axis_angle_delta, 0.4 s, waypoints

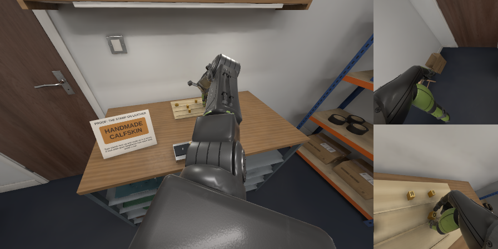R 186 -859 33, 0 0 -100, -18 -98 0, 13, tips 15 27 125, 15 66 126, 6 44 74, -10 40 66, -21 39 60. L 349 350 345, 0 0 -100, -100 0 0, 96, tips 15 12 123, 21 -106 124, 4 -106 125, -13 -107 122, -28 -104 102. Base. Head -70 42. Camera 48 -80 536, 25 -69 -67, -94 -34 0

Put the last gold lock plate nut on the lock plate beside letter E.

right position: 0.0 0.0 0.0; gripper: 0.5; thumb: 0.0 0.6 0.0; index: 0.0 -0.5 0.0; middle: 0.0 0.0 0.0; ring: 0.0 0.0 0.0; little: 0.0 0.0 0.0
left position: 0.0 0.0 0.0
base: 0.0 0.0 0.0
